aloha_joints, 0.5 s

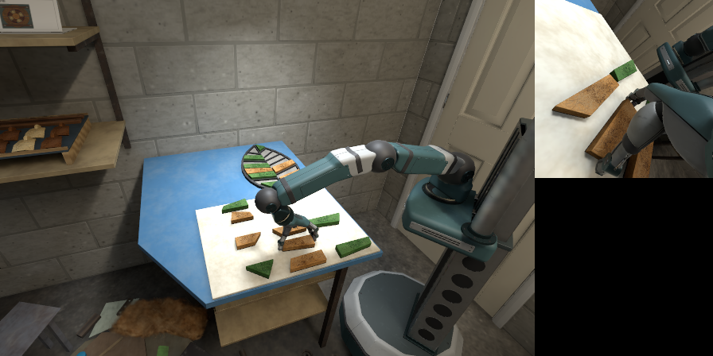R joints -53 69 44 105 167, 402 440 25, -12 6 -99, -45 -89 0, 96, tips 15 -20 118, 21 113 121, 4 109 123. Torso joints 567. Base. Camera 100 1035 711, 50 -68 -54, -79 -61 2
[-0.923, 1.204, 0.768, 1.828, 2.914, 1.00, 0.015, -0.020, 0.118, 0.021, 0.113, 0.121, 0.004, 0.109, 0.123, 0.567, 0.000, 0.000, 0.000]

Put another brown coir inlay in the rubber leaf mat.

[-0.928, 1.150, 0.789, 1.840, 2.861, 1.00, 0.015, -0.015, 0.120, 0.021, 0.102, 0.124, 0.004, 0.107, 0.124, 0.567, 0.000, 0.000, 0.000]
